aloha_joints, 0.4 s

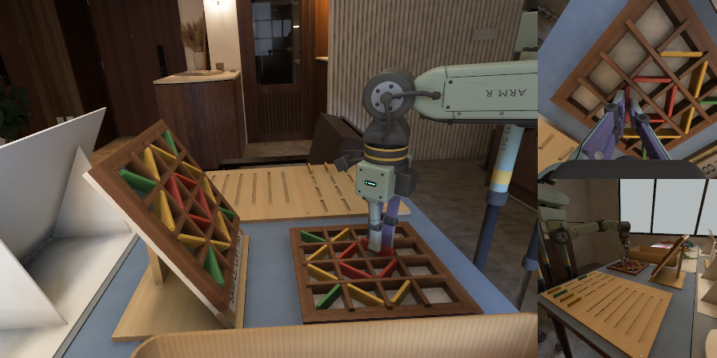R joints -64 102 88 110 78 87 17, 686 66 39, 0 0 -100, 89 46 0, 6. Torso joints 591. Base. Camera 1001 452 354, -29 -88 -38, -94 33 -5
[-1.120, 1.775, 1.544, 1.924, 1.366, 1.524, 0.296, 0.05, 0.591, 0.000, 0.000, 0.000]

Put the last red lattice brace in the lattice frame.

[-1.120, 1.774, 1.546, 1.924, 1.367, 1.522, 0.296, 0.18, 0.591, 0.000, 0.000, 0.000]
